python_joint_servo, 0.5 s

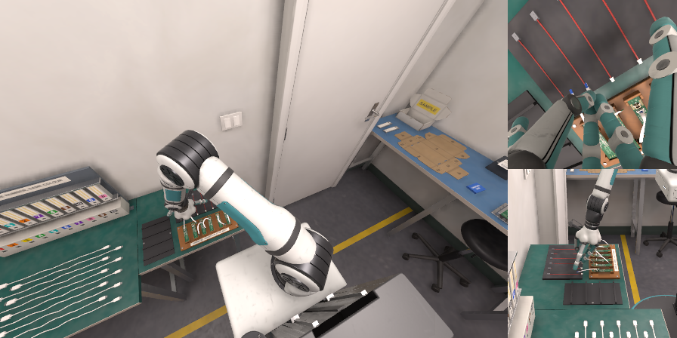R joints -37 50 105 -31 16 -114, 524 303 856, 24 0 -97, -97 -1 -24, 0, tips 0 -6 148, 97 -32 141, 6 5 151, -6 4 151, -98 -32 141. Torso joints 790. Base. Camera 12 159 1731, 58 -26 -77, -40 -92 0
arm.servo_j([-0.644, 0.881, 1.825, -0.549, 0.280, -1.988])
arm.gripper.move(0.000)
arm.move_thumb(0.000, -0.006, 0.148)
arm.move_index(0.097, -0.032, 0.141)
arm.move_middle(0.006, 0.005, 0.151)
arm.move_ring(-0.006, 0.004, 0.151)
arm.move_little(-0.098, -0.032, 0.141)
torso.move(0.790)
base.move(0.000, 0.000, 0.000)

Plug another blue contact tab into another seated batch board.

arm.servo_j([-0.587, 0.882, 1.723, -0.038, 0.513, -2.458])
arm.move_thumb(0.000, 0.002, 0.143)
arm.move_middle(-0.002, -0.003, 0.146)
arm.move_ring(0.001, -0.003, 0.146)
